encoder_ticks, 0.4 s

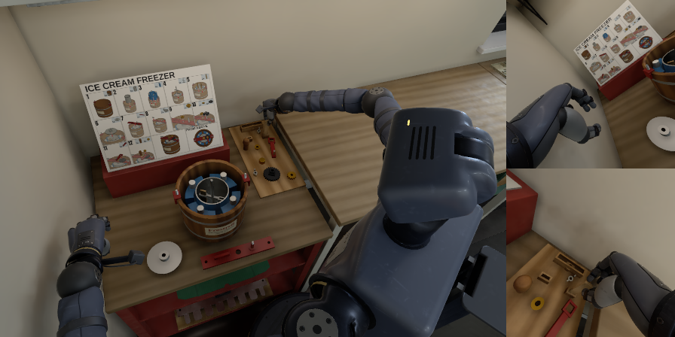R joints 75 53 -101 67 48 -43 70, 663 -468 112, 5 -3 -100, 87 -49 6, 7, tips 15 31 124, 16 62 125, 6 43 74, -10 40 66, -22 39 59. L joints 79 75 -85 103 92 -28 -7, 590 314 296, 29 -18 -94, -80 49 -34, 32, tips 14 -24 124, 24 -70 125, 6 -71 125, -10 -40 66, -21 -39 60. Torso joints 728. Base. Camera 105 395 1063, 36 -51 -78, -77 -64 6
2901,2648,901,2806,2600,1563,2847,7,15,31,124,16,62,125,6,43,74,-10,40,66,-22,39,59,2952,2900,1078,3216,3096,1725,1965,32,14,-24,124,24,-70,125,6,-71,125,-10,-40,66,-21,-39,60,728,0,0,2048

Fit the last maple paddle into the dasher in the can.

2901,2648,901,2806,2599,1562,2848,0,15,37,124,16,54,126,7,44,74,-10,40,66,-21,39,59,2952,2900,1078,3216,3096,1725,1965,32,15,-24,124,24,-71,125,6,-71,125,-10,-40,66,-22,-39,59,728,0,0,2048
